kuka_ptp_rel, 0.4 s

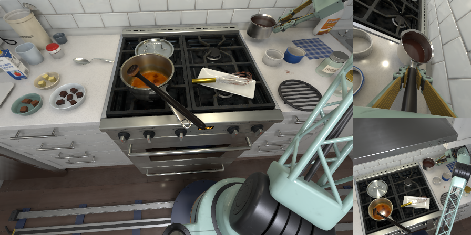R joints 39 47 74 44 69 26, 884 -402 85, 38 53 -76, 91 -4 42, 23. Torso joints 20. Camera 49 206 524, 53 -3 -84, -6 -100 0

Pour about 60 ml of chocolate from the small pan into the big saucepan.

PTP_REL {A1 -0.06, A2 -0.65, A3 1.28, A4 0.19, A5 -0.51, A6 -0.46}
GRIP(0.0)
